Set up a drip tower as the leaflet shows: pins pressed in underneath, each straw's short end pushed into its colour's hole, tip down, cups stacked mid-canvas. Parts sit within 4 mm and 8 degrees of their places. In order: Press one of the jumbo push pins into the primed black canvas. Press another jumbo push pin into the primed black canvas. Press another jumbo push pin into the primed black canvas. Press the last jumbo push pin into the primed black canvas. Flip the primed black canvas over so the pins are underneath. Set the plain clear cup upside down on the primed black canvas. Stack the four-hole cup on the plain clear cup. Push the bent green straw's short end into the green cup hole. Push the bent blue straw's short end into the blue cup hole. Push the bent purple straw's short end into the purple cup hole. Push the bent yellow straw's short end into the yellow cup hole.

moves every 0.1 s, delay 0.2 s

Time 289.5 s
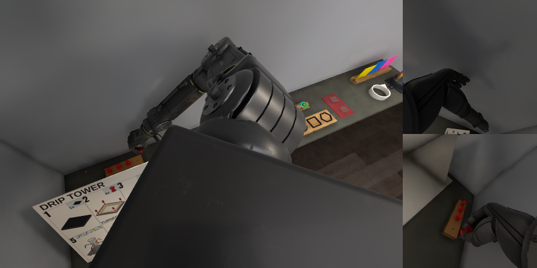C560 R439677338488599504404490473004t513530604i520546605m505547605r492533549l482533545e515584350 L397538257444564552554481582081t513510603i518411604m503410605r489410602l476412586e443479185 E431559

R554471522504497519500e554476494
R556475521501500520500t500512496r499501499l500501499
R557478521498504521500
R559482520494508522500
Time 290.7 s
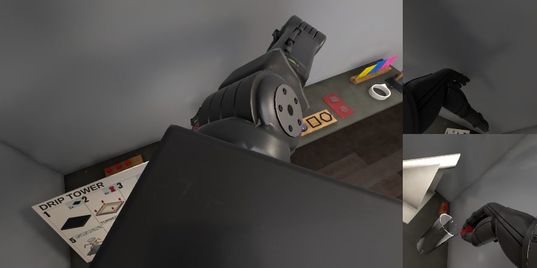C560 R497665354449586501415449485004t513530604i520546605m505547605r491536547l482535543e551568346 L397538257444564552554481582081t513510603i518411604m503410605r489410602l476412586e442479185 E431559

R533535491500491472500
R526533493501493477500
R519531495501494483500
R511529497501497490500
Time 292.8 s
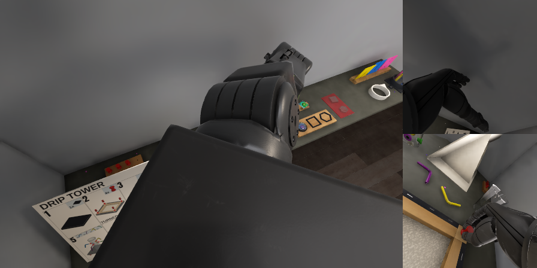C560 R514694351495600500404495471004t513530604i519546605m505547604r491536547l482535543e549581343 L397538257444564552554481582081t513510603i518411604m503410605r489410602l476412586e442479186 E431559

hold
hold
hold
R501503500
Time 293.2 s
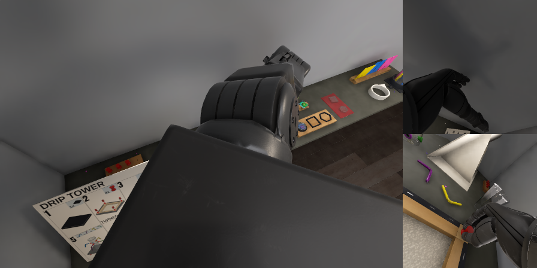C560 R514696351495600501404495471004t513529604i519545605m505547603r491536547l482535543e549583342 L397538257444564552554481582081t513510603i518411604m503410605r489410602l476412586e442479187 E431559

R501499500t501509497i499496498m500496499
R501498499t500503499i500498499m500498499
Rt500499500i500501500m500500499
Rt500498500i500501500m500501499
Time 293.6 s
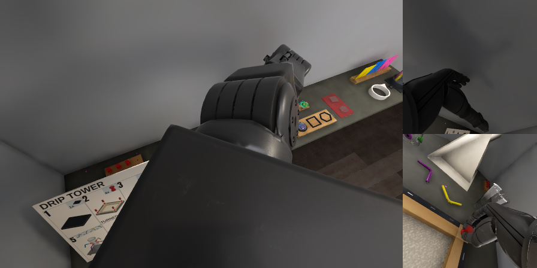C560 R515695351495600500404495471004t513530604i520546605m505547604r491536547l482535543e549582342 L397538257444564552554481582081t513510603i518411604m503410605r489410602l476412586e442479186 E431559

Rt500498500i500502500m500502500
Rt500497500i500502500m500502500
Rt500494500i500508500m500506500r500499501l500500501
Rt500493500i500510500m500509501r500498503l501498502
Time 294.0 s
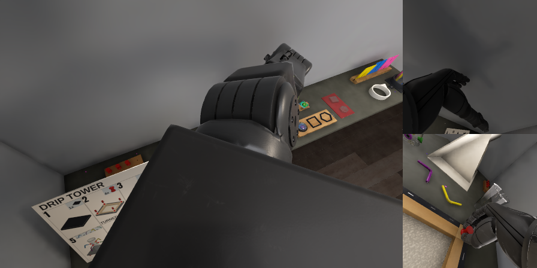C560 R515695350495600500404495471009t513527604i520548605m505549604r491536547l482535543e549582342 L397538257444564552554481582081t513510603i518411604m503410605r489410602l476412586e442479185 E431559

Ri500509500r500499505l500498504
Rl500499503
Rm500502501r500500502
Rt500499501r500501503l501500501
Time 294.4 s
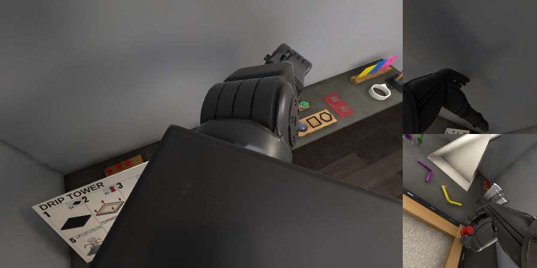C560 R515695350495600500404495471024t513521604i520558605m505557604r492534551l482533546e549582341 L397538257444564552554481582081t513510603i518411604m503410605r489410602l476412586e442479185 E431559

R501498499l501500501
R500493500r500500502l500500501
R499487500r500500501l500500501
R499483500l500500501
R500481499500500501500t500501500m500499500r500499502l501500502
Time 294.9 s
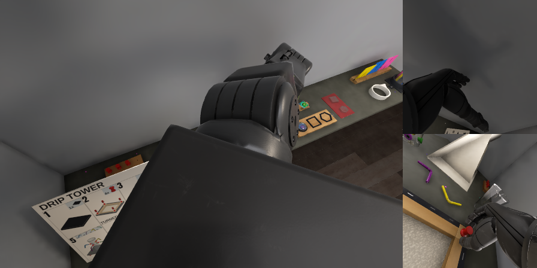C560 R515694350495600500404495471027t513519605i520559605m505559605r492535554l482533548e549581342 L397538257444564552554481582081t513510603i518411604m503410605r489410602l476412586e442479185 E431559

R497472499500502504500r500499501
R493464500499506509500
R486463502498511516500
R481467504498515522500
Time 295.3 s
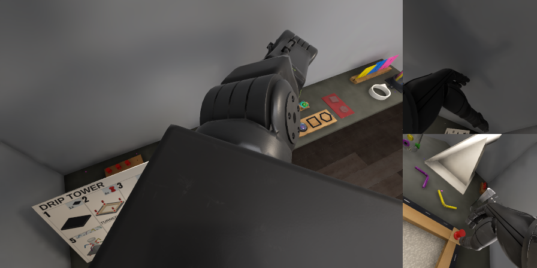C560 R514687351494600501404494472026t513520605i520559605m505558605r492534555l482533549e550574345 L397538257444564552554481582081t513510603i518411604m503410605r489410602l476412586e442479185 E431559

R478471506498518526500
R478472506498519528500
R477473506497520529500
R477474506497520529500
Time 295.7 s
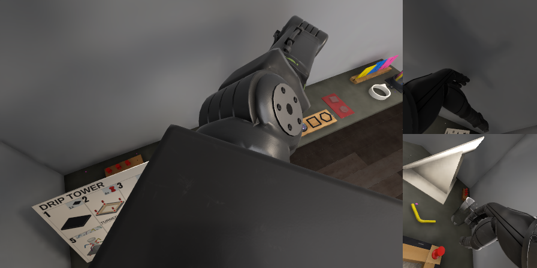C560 R507675352472596501405472488026t513520605i520559605m505558605r492534555l482533550e553568345 L397538257444564552554481582081t513510603i518411604m503410605r489410602l476412586e442479185 E431559

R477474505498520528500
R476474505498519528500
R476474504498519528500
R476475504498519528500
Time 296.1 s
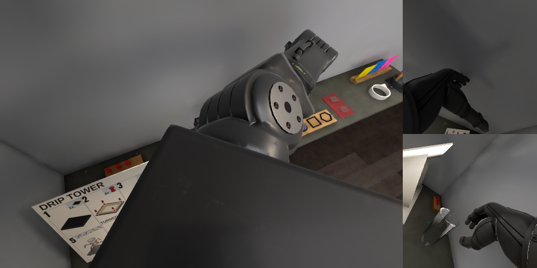C560 R498666355442581508420442511026t513520605i520559605m505558605r492534555l482533550e559574339 L397538257444564552554481582081t513510603i518411604m503410605r489410602l476412586e442479185 E431559

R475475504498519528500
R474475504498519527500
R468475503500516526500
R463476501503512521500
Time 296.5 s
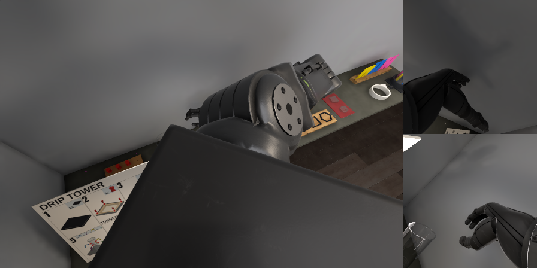C560 R488656357422558522448419529026t513520605i520559605m505558605r492534555l482533550e562583330 L397538257444564552554481582081t513510603i518411604m503410605r489410602l476412586e442479185 E431559

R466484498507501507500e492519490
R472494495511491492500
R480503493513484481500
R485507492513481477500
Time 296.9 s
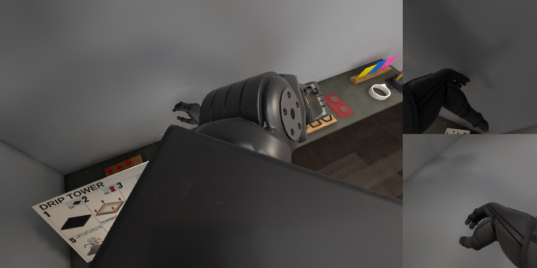C560 R476648359414537535474409532026t513520605i520559605m505558605r492534555l482533550e561594323 L397538257444564552554481582081t513510603i518411604m503410605r489410602l476412586e442479185 E431559

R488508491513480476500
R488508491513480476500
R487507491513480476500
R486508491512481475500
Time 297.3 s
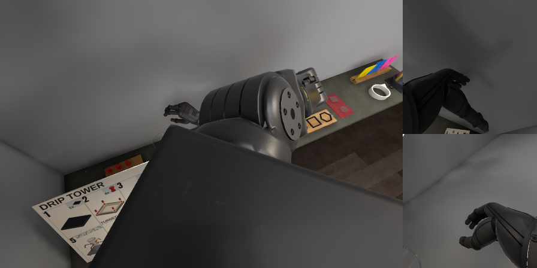C560 R469650356419553525448415510026t513520605i520559605m505558605r492534555l482533550e558587331 L397538257444564552554481582081t513510603i518411604m503410605r489410602l476412586e442479185 E431559

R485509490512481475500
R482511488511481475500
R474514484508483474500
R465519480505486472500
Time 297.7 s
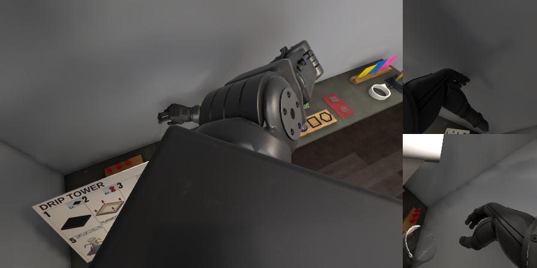C560 R465654353433572517426435483026t513520605i520559605m505558605r492534555l482533550e553578341 L397538257444564552554481582081t513510603i518411604m503410605r489410602l476412586e442479185 E431559

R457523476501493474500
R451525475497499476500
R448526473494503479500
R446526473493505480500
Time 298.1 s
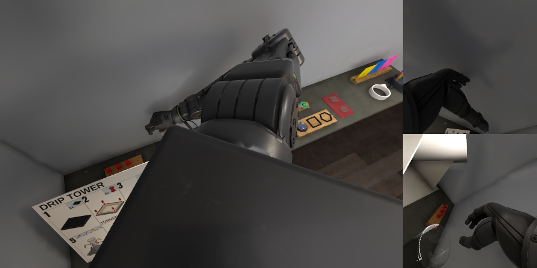C560 R454662346457589513414464465026t513520605i520559605m505558605r492534555l482533550e543577347 L397538257443564552554481582081t513510603i518411604m503410605r489410602l476412586e442479185 E431559

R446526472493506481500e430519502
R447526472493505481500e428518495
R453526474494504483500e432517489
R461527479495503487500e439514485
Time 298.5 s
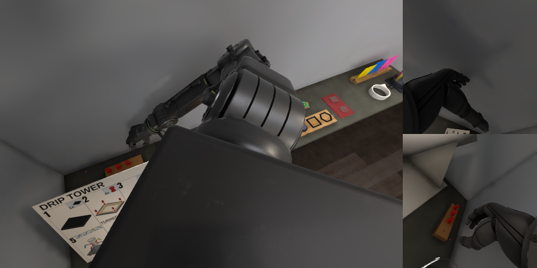C560 R436673337481598506405484472026t513520605i520559605m505558605r492534555l482533550e522585349 L397538257443564552554481582081t513510603i518411604m503410605r489410602l476412586e443479185 E431559

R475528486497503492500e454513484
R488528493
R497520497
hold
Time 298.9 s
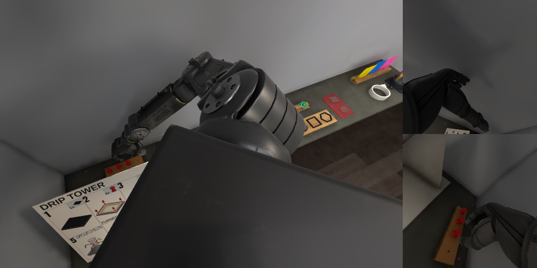C560 R422683330499600500403499477026t513520605i520559605m505558605r492534555l482533550e501591345 L397538257444564552554481582081t513510603i518411604m503410605r489410602l476412586e443479185 E431559

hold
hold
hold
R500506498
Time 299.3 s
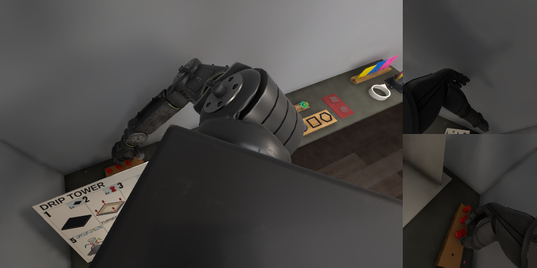C560 R421689329500600499403500478026t513520605i520559605m505558605r492534555l482533550e496593342 L397538257444564552554481582081t513510603i518411604m503410605r489410602l476412586e443479185 E431559

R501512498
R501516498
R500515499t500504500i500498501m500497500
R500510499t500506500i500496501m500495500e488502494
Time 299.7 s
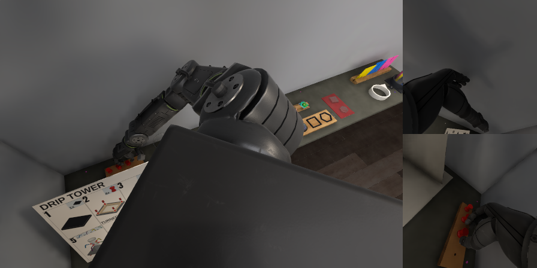C560 R421692329500600499403500478026t513520605i520559605m505558605r492534555l482533550e495593341 L397538257444564552554481582081t513510603i518411604m503410605r489410602l476412586e443479185 E431559

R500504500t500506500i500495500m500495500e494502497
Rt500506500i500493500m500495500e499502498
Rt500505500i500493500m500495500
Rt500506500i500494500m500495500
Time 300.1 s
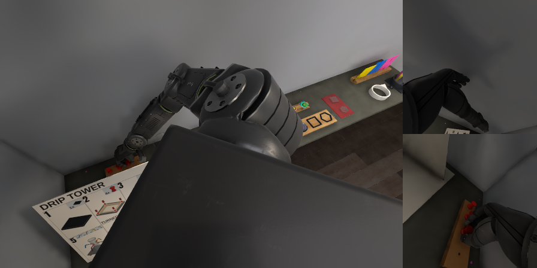C560 R421695329500600500403500478016t513526605i520555606m505553605r492534555l482533550e491594339 L397538257444564552554481582081t513510603i518411604m503410605r489410602l476412586e443479185 E431559

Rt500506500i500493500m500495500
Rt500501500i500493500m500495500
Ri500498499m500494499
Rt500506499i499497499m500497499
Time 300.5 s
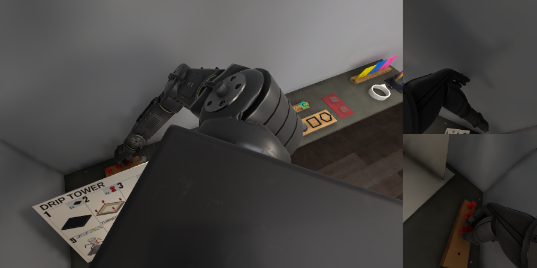C560 R421695329500600500403500478007t513529606i520548607m505549606r492534555l482533550e490594339 L397538257444564552554481582081t513510603i518411604m503410605r489410602l476412586e443479185 E431559

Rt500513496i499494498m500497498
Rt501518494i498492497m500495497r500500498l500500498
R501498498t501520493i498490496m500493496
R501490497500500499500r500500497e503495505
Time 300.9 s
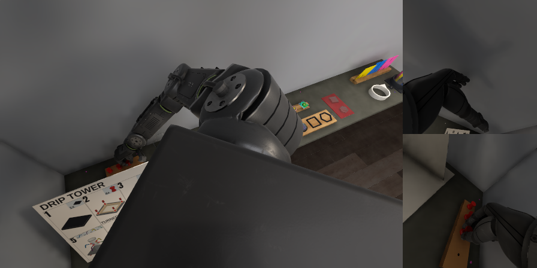C560 R421695329500600500403500478005t513529606i521546606m505548606r492534555l482533550e490594339 L397538257444564552554481582081t513510603i518411604m503410605r489410602l476412586e443479186 E431559

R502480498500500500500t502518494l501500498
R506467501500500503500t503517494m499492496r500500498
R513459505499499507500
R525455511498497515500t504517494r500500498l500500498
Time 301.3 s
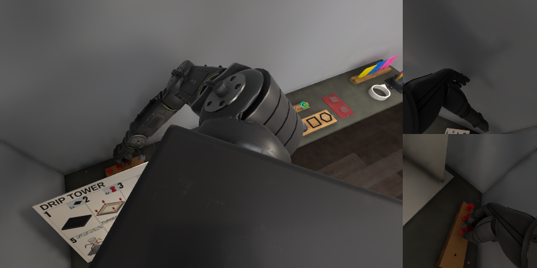C560 R422691329500600499403500478003t512531605i522545606m505548606r492534552l483533547e493593341 L397538257444564552554481582081t513510603i518411604m503410605r489410602l476412586e443479185 E431559

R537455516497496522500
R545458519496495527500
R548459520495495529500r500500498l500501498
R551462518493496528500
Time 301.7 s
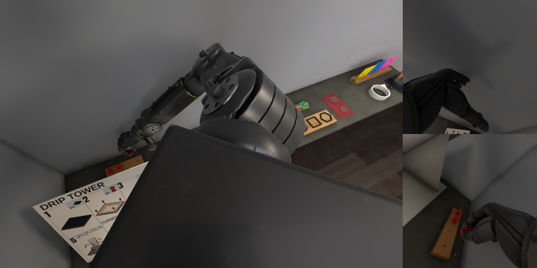C560 R430676334481598497405481475003t512531605i522545606m505547605r492533550l482533545e509586349 L397538257444564552554481582081t513510603i518411604m503410605r489410602l476412586e443479185 E431559

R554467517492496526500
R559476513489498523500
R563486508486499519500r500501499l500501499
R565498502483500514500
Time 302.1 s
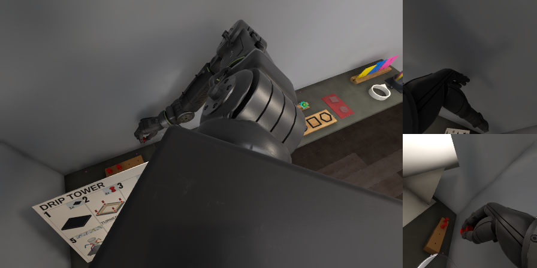C560 R446663341451586488418450473003t512531605i522545606m505547605r492533549l482534543e524575353 L397538257444564552554481582081t513510603i518411604m503410605r489410602l476412586e443479185 E431559

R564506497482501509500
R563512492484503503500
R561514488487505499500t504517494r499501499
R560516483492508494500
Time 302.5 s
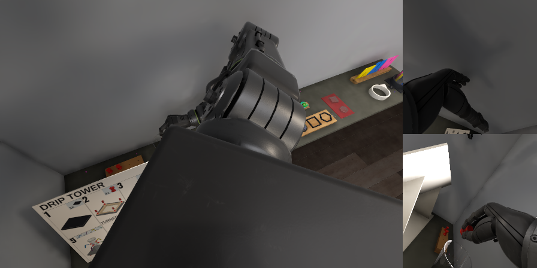C560 R468662341438574472427433486003t512531605i522545606m505547605r492534548l482535543e530575352 L397538257444564552554481582081t513510603i518411604m503410605r489410602l476412586e443479185 E431559

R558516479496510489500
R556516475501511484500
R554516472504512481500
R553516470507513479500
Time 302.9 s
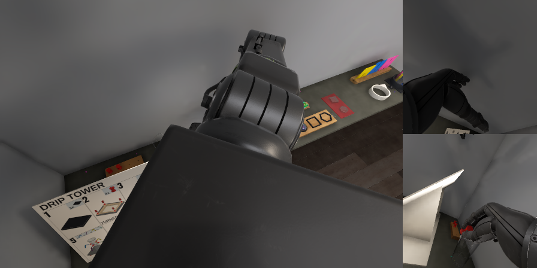C560 R489668335441576471421439500003t513531605i522545606m505547605r491535547l482535543e535577350 L397538257444564552554481582081t513510603i518411604m503410605r489410602l476412586e443479185 E431559

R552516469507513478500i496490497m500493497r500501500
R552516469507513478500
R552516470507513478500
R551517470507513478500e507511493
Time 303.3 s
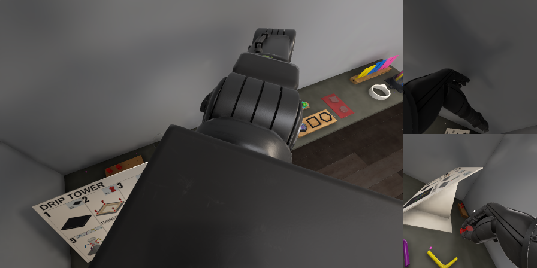C560 R508674325459590486409460510003t513531605i521546606m505547605r491535547l482535543e541574349 L397538257444564552554481582081t513510603i518411604m503410605r489410602l476412586e442479185 E431559

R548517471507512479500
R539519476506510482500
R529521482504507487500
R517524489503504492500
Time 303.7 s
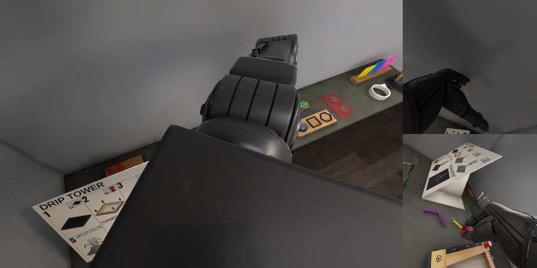C560 R527680316482598498404483523003t514531605i521547607m505546605r491536547l482535543e544577347 L397538257444564552554481582081t513510603i518411604m503410605r489410602l476412586e442479185 E431559

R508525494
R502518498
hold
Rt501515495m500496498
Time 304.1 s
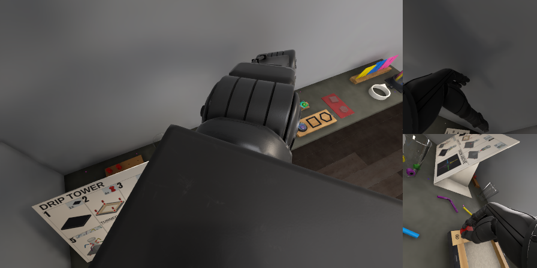C560 R533689312492600502404491527003t514531605i521547607m505546605r491536547l482535543e545584343 L397538257444564552554481582081t513510603i518411604m503410605r489410602l476412586e442479185 E431559

Rt501513495i498490496m501497498
hold
Ri498491496
Ri497492497
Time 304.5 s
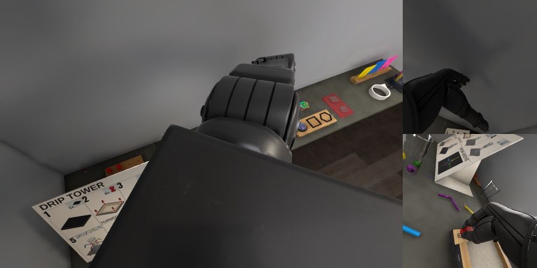C560 R533690313492600502404492527003t513530605i521546606m505547605r491536547l482535543e545586342 L397538257444564552554481582081t513510603i518411604m503410605r489410602l476412586e442479185 E431559

R500500500
hold
hold
hold
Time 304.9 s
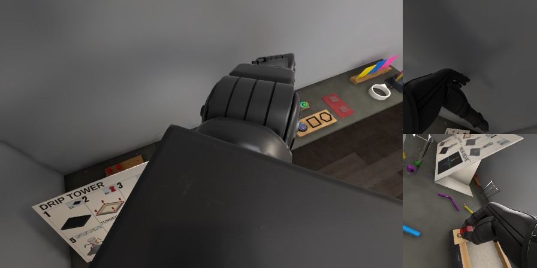C560 R533690313492600502404492527003t513531605i521546606m506548605r491536547l482535543e545586342 L397538257444564552554481582081t513510603i518411604m503410605r489410602l476412586e442479185 E431559

R501502498504500498500t502515495i497491496m499495498
R502504496508500497500i497490496
R502506496508500497500
R502508497t503515495m500494498
R501508499
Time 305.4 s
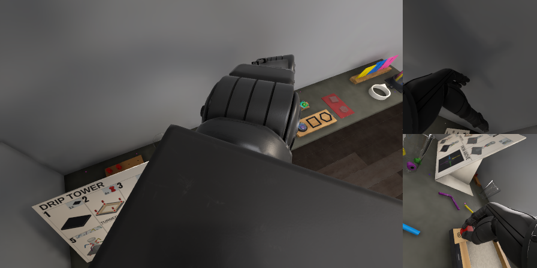C560 R533691313493600506404492527003t513531605i521546606m505548605r491536547l482535543e545587341 L397538257444564552554481582081t513510603i518411604m503410605r489410602l476412586e442479185 E431559

R500508500t503516495
R500508499t503517494i497490496
R500509499
R501511499
